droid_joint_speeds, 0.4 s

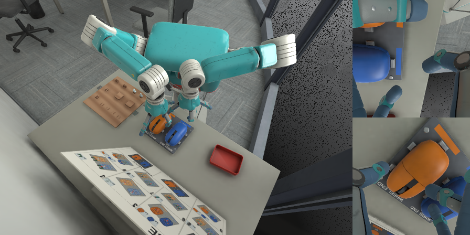R joints 147 39 -106 79 136 -84 -4, 500 -50 63, -1 -1 -100, 46 89 -1, 73, tips 0 -44 123, 94 0 111, 0 43 123, -94 0 111. L joints 148 45 -103 94 -46 81 -89, 447 60 56, 0 0 -100, -92 -39 0, 39, tips 0 26 111, 97 0 108, 0 -26 111, -97 0 108. Torso joints 138. Base. Camera 844 75 644, -53 -8 -84, -18 98 2

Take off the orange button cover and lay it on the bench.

[-0.11, 0.01, -0.01, 0.18, -0.11, 0.19, 0.09, 0.52, 0.000, 0.019, 0.000, -0.001, 0.000, 0.004, 0.000, -0.019, 0.000, 0.001, 0.000, 0.003, -0.08, -0.01, -0.02, 0.10, -0.07, -0.11, 0.05, 0.69, 0.000, 0.000, 0.000, 0.000, 0.000, 0.000, 0.000, 0.000, 0.000, 0.000, 0.000, 0.000, 0.000, 0.000, 0.000, 0.000]
